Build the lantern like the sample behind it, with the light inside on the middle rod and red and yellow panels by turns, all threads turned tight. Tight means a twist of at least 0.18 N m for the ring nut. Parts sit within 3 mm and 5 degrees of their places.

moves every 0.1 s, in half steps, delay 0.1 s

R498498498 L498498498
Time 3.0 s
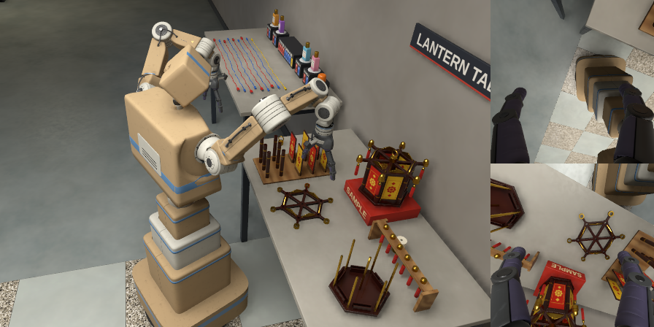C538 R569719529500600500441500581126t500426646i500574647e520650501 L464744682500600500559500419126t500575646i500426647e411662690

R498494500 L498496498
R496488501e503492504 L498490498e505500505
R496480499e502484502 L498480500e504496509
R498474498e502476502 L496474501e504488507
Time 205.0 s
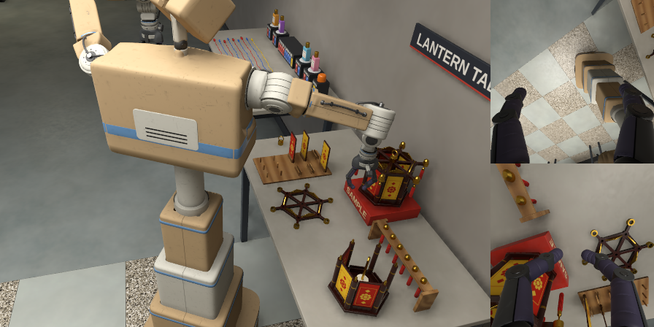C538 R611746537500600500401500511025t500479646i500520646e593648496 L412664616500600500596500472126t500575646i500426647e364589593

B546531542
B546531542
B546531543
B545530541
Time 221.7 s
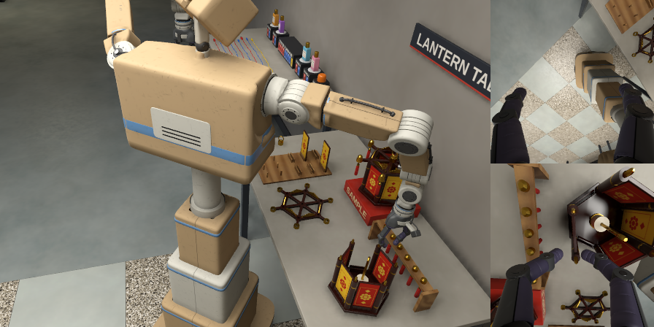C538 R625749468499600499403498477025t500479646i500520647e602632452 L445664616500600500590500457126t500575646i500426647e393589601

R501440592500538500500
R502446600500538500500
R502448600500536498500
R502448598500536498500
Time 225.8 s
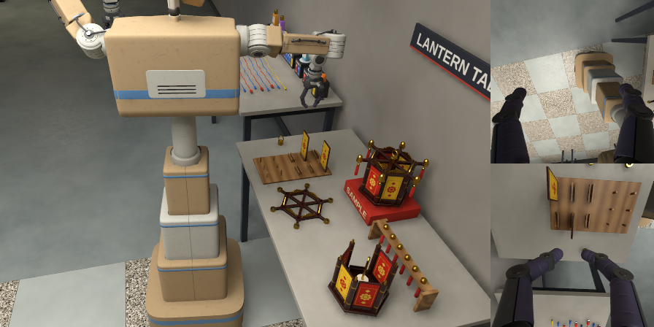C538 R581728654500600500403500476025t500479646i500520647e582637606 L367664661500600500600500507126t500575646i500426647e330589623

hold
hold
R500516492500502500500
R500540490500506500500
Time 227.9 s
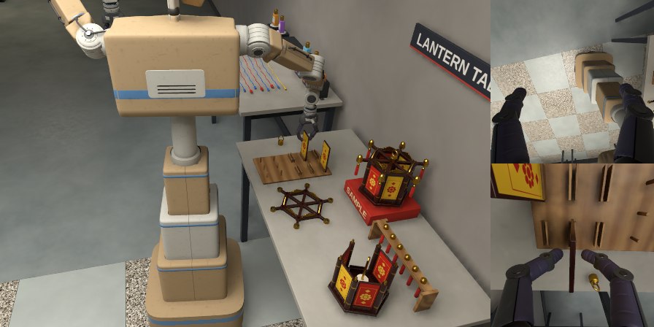C538 R581774653500600500402500478025t500479646i500520647e568665616 L367664662500600500600500506126t500575646i500426647e330589623

Rt500505500i500495500
Rt500505500i500495500
Rt500505500i500495500
Rt500505500i500495500
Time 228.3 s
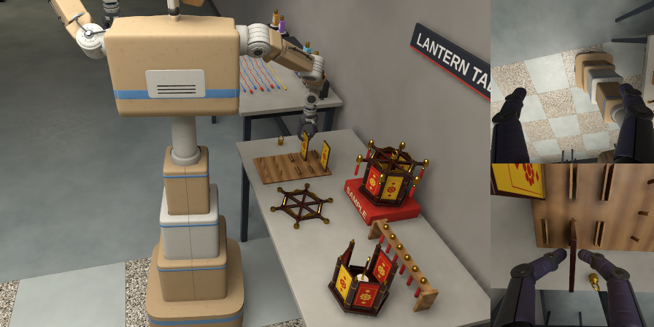C538 R581774654500600500403500477014t500485646i500515647e568665616 L367664662500600500600500506126t500575646i500426647e330589623

Rt500505500i500495500
Rt500505500i500495500
Rt500503500i500494500
Rt500507497i500488495
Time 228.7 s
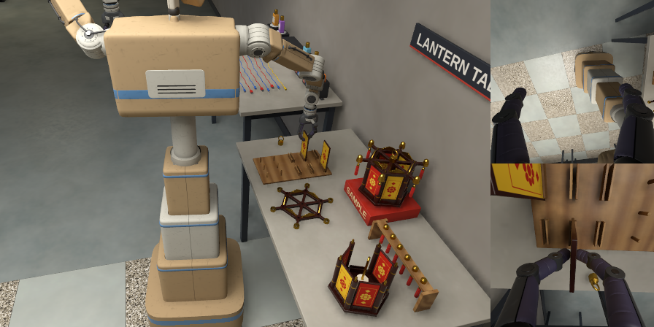C538 R581774654500600500403500477003t500491646i500510647e568665616 L367664662500600500600500506126t500575646i500426647e330589623

Rt500514492i500477487
Rt500521488i500470480
R497492496i500471481
R497474496t500521489i500470482
R497452496
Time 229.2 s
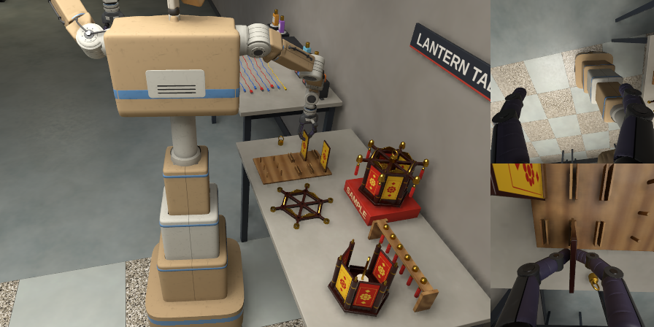C538 R581774653500600500403500477000t500492646i500508646e569665616 L367664662500600500600500506126t500575646i500426647e330589623

R500424498
R499404496
R500392498
R497392496
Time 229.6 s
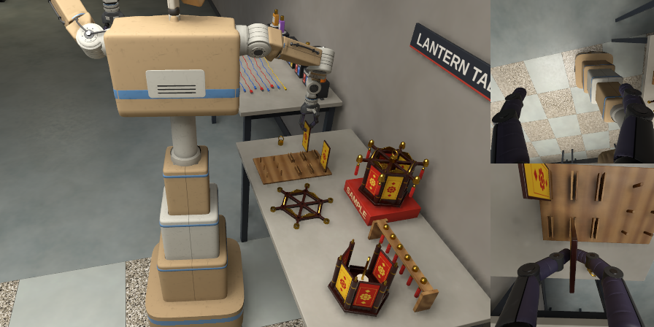C538 R581758653500600501403501477000t500492646i500508646e576655611 L367664662500600500600500506126t500575646i500426647e330589623

R497390496
R499388496
R505392493498504502500
R511394483498508502500
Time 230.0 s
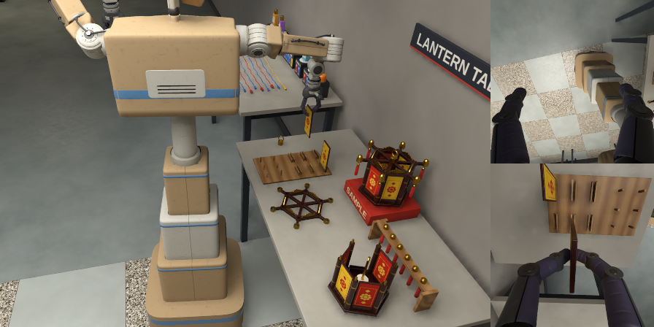C538 R581736653500600501403501477000t500492646i500508646e582642606 L367664662500600500600500507126t500575646i500426647e330589623

R526404468498512502500
R541416453498514502500
R553426440498514502500
R556436435500512502500
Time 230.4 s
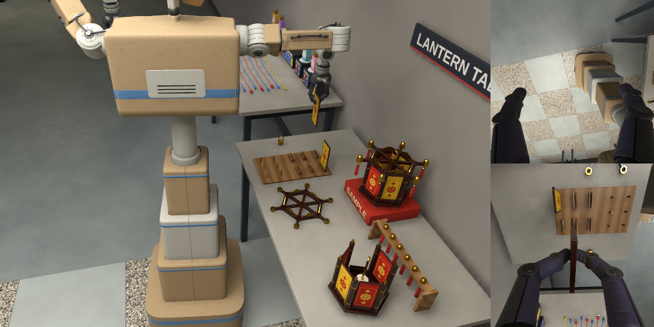C538 R588717646499600500401499486000t500492646i500508646e584628598 L367664662500600500600500506126t500575646i500426647e330589623

R556442435500510502500e498446451
R552446438500510502500
R542454448498510502500
R529466463
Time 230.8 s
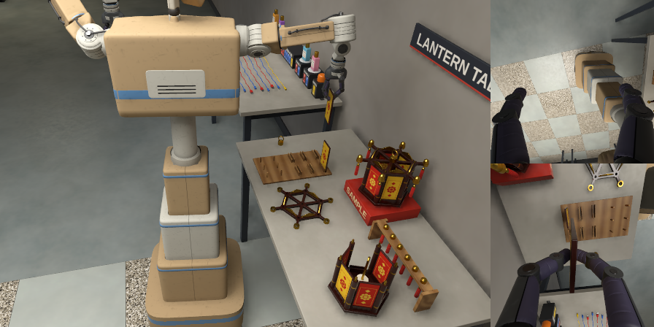C538 R599706633498600501400498494000t500492646i500508646e584615587 L367664661500600500600500507126t500575646i500426647e330589623

R514482481500502500500
hold
hold
hold
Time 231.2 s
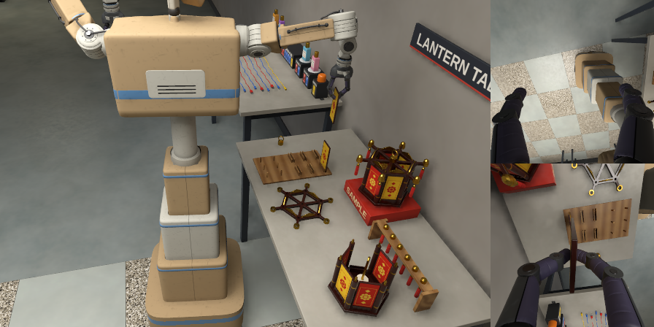C538 R602703630498600501400498496000t500492646i500508646e583612584 L367664662500600500600500506126t500575646i500426647e330589624

R497496496 L497498496
hold
hold
R497496496
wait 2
B499499498
B494495490
B488490479
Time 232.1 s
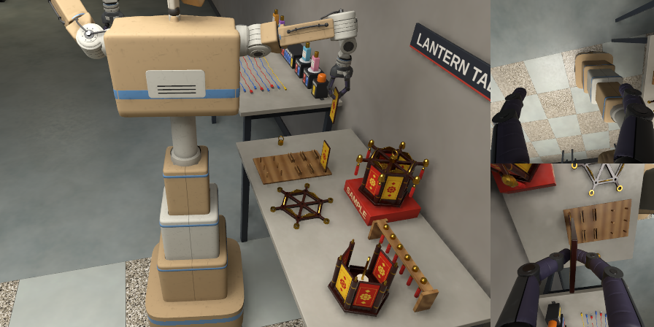C538 R602703630498600500400498496000t500492646i500508646e583612584 L367664662500600500600500506126t500575646i500426647e330589624

B481485467
B474481456
B468477447
B463473438
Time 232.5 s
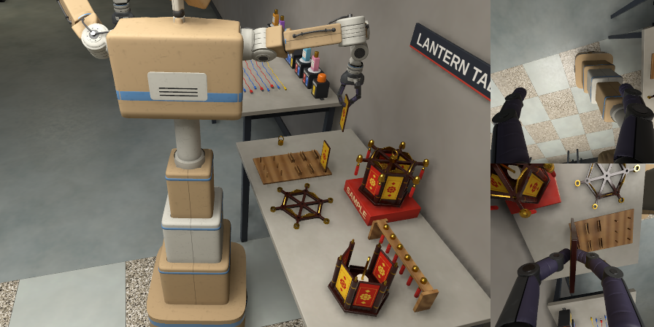C538 R612703609498600501400498504000t500492646i500508646e589612564 L380664661500600500600500498126t500575646i500426647e340588626

R497498496 B459470431
B456469427
B455468425
B453467422
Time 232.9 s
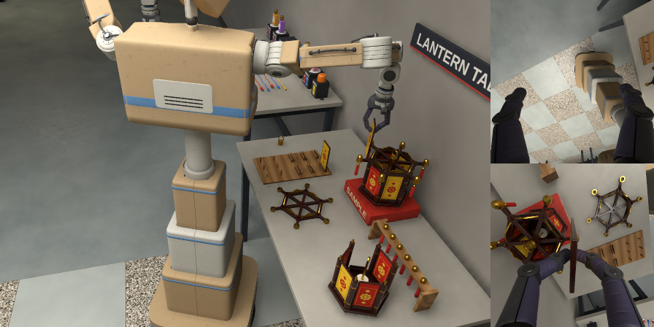C538 R627703560498600501403498523000t500492646i500508646e596612521 L410664655500600500598500479126t500575646i500426647e363588629

B454468424
B455468425
B458469430
B463473437
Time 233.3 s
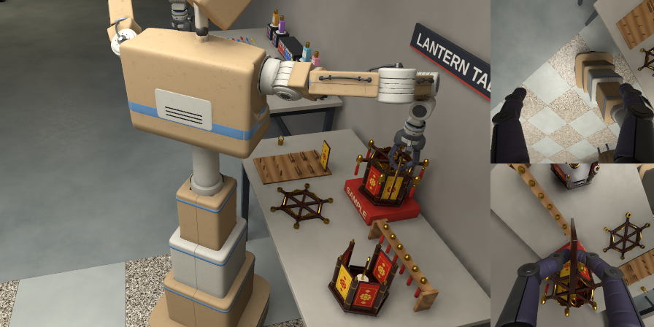C538 R632703501498600502410498544000t500492646i500508646e593612469 L441664641500600500591500458126t500575646i500426647e390589626

B466476444
B473480454
B479484465
B485489474
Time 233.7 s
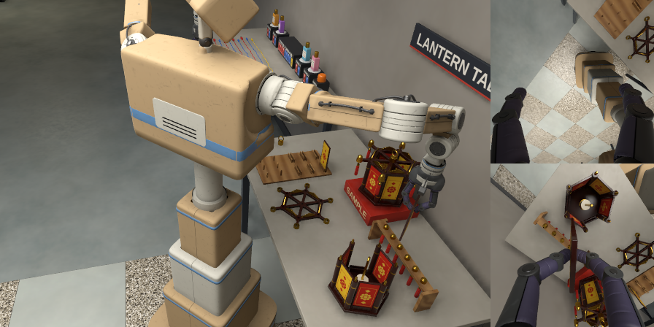C538 R628703457498600502419498558000t500492646i500508646e585612433 L462664627499600500582500443126t500575646i500426647e409589621

R498498502498500500500 B493494487
hold
hold
hold
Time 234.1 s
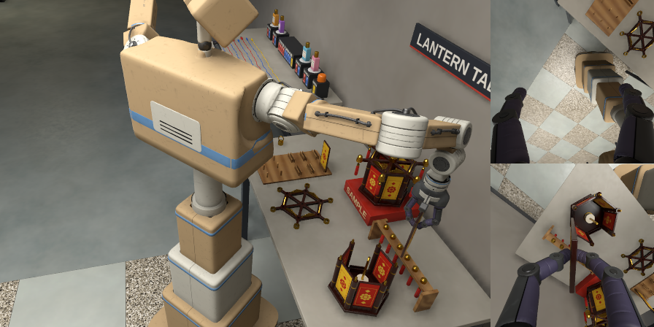C538 R625703444498600502422498562000t500492646i500508646e581612422 L468664622500600500580500440126t500575646i500426647e415589618

hold
hold
hold
hold
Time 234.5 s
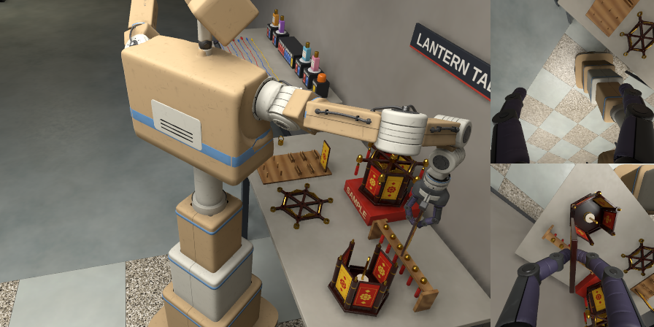C538 R625703445498600501422498562000t500492646i500508646e581612423 L468664623500600500580500440126t500575646i500426647e415589618

R496496501
hold
hold
R494516489
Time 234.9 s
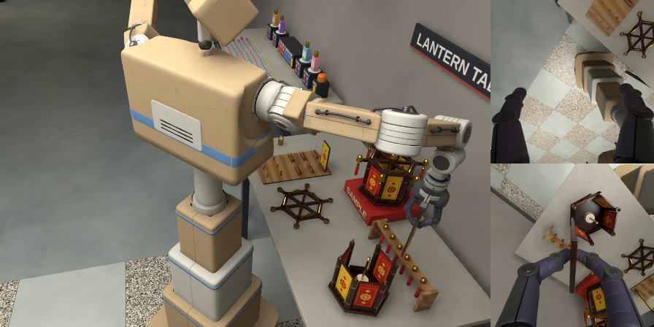C538 R625703445498600501422498562000t500492645i500508646e581612423 L468664623500600500580500440126t500575646i500426647e415589618

R492540479500502498500
R494568483
R497582495
R496576501
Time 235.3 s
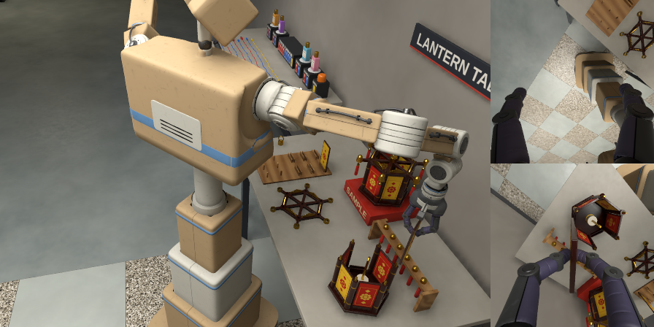C538 R625711442499600501422498563000t500492646i500508646e582614423 L468664623500600500580500440126t500575646i500426647e415589618

R496556501
R496526499
R496508499
hold
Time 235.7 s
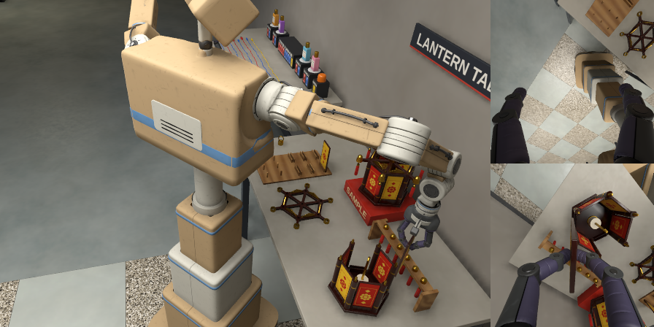C538 R625724442499600501422498563000t500492646i500508646e585620425 L468664623500600500580500440126t500575646i500426647e415589618

hold
R496520499
R496548499
R498576498
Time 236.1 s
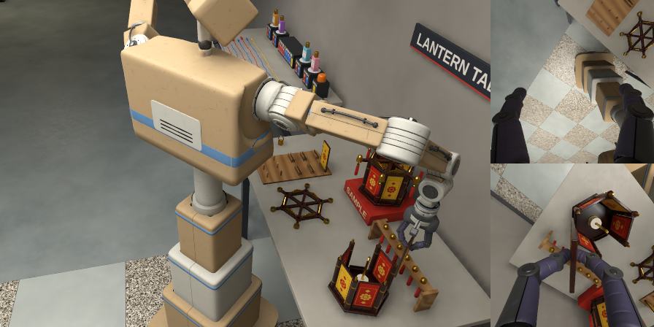C538 R625726442499600501422499563000t500492646i500508646e586621426 L468664623500600500580500440126t500575646i500426647e415589618

R498592498
R496602499
R496604499
R496590499
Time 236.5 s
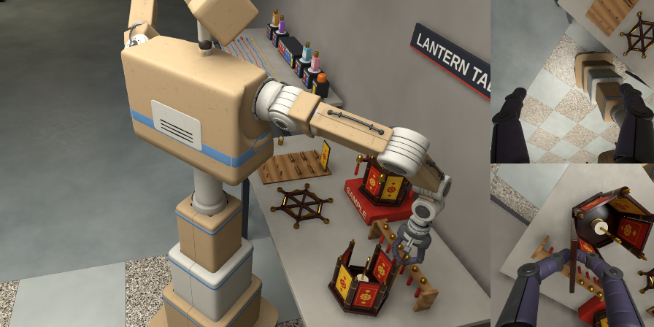C538 R625745442498600501422498563000t500492646i500508646e590632431 L468664623500600500580500440126t500575646i500426647e415589618

R496578499
R496556499
R498538500
R498518500
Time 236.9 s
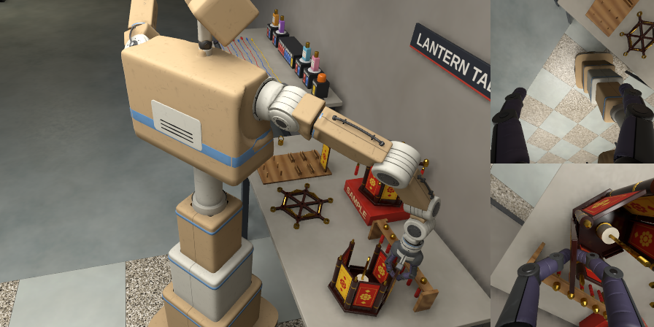C538 R624762442498600501422498563000t500492645i500508646e592646438 L468664623500600500580500440126t500575646i500426647e415589618

hold
hold
hold
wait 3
R498496500
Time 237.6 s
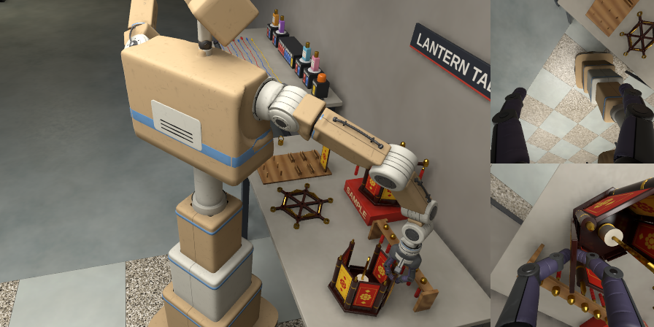C538 R625765442499600501422499563000t500492645i500508646e591649439 L468664623500600500580500440126t500575646i500426647e415589618

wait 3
R491496504
R484498510
R480498512
R482498512
